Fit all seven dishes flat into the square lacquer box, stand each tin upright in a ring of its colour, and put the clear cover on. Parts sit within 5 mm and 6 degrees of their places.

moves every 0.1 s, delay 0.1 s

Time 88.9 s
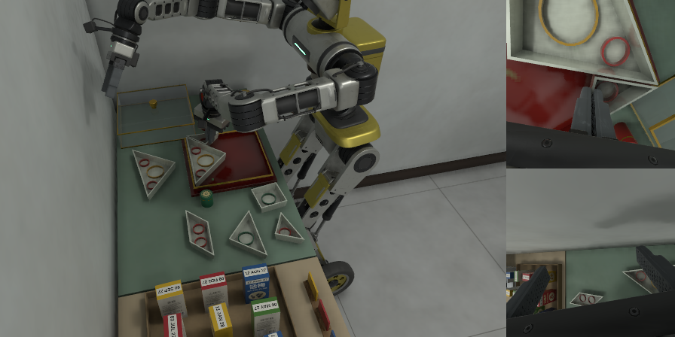C543 R406652480466577446461541583110e461629569 L461733532486599509416484551004e495655465

hold
L500499500
L500494500
L498487498
L493484491500499500500
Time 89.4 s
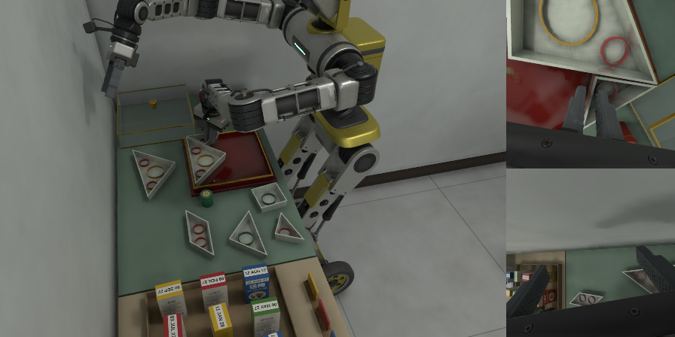C543 R405652480466577446461541583110e461629569 L461732532487599509416484551014e495655465

L486486483500498499506
L476491472500497499500
L470497464499496500500
L468501461499495500500e504499490
L467502461499495499500
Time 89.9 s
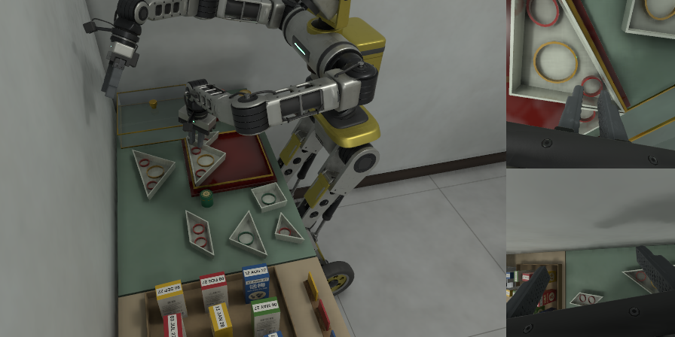C543 R406652480466577446461541583110e461629569 L448727516487599507412485546020e497652458

L466501460499495499500
L468502461499496500500
L472502466500496500500
L477503472500497500500
L485504481499498500500
